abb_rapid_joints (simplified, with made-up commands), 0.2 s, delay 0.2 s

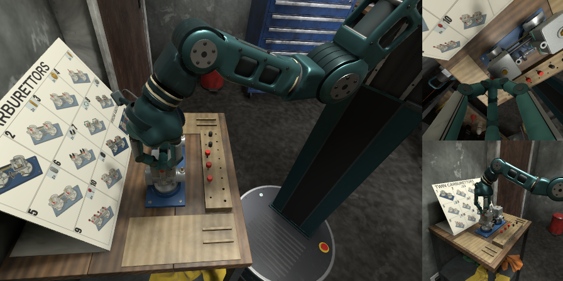R joints 29 21 90 9 -72 168, 507 -221 146, 0 0 -100, -96 29 0, 0, tips 0 -7 153, 7 4 152, -5 3 152. Torso joints 836. Base. Camera 657 40 520, -52 -46 -72, -72 69 8
MoveAbsJ [29.3,21.3,89.6,8.6,-71.8,167.7], v10, fine, tool0;
g_MoveTo 0.0;
Set_thumb [0.0,-6.6,153.2];
Set_index [6.6,3.8,151.9];
Set_middle [-5.0,2.9,151.8];
Set_torso [835.7];
Set_base [0.0,0.0,0.0];

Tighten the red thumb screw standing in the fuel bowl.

MoveAbsJ [29.3,21.3,90.5,8.8,-72.6,167.3], v20, fine, tool0;
g_MoveTo 25.8;
Set_thumb [0.0,17.4,138.2];
Set_index [-18.3,-11.2,131.9];
Set_middle [22.0,-12.1,130.8];
